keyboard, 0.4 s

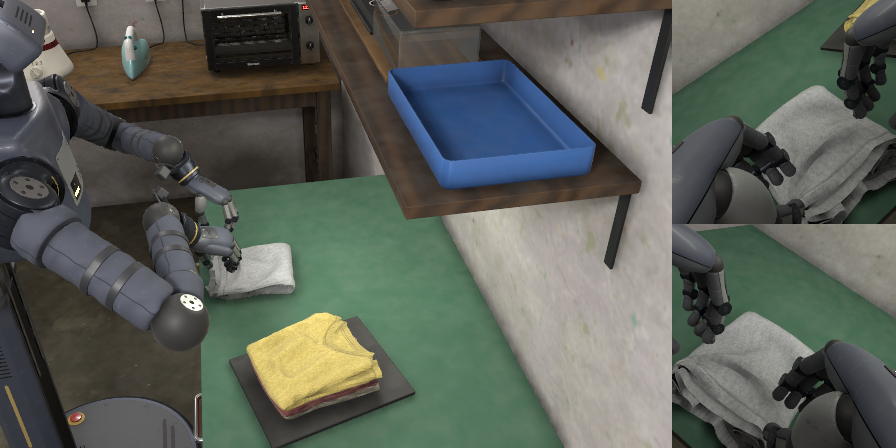R -286 957 1266, -7 97 24, 92 -4 39, 21, tips 15 29 124, 21 65 125, 4 65 125, -12 66 122, -28 67 109. L -305 958 1387, 1 97 -26, -100 4 9, 21, tips 15 -29 124, 21 -65 125, 4 -65 125, -13 -65 122, -28 -67 109. Base. Camera 1856, -1 56 83, 100 2 0

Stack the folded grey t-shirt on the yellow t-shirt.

R> d10 w2 z15 thumb 0 -7 0 index 0 8 0 middle 0 8 0 ring 0 9 0 little 0 10 0 L> d11 w1 z15 thumb 0 8 0 index 0 -8 0 middle 0 -8 0 ring 0 -9 0 little 0 -8 0
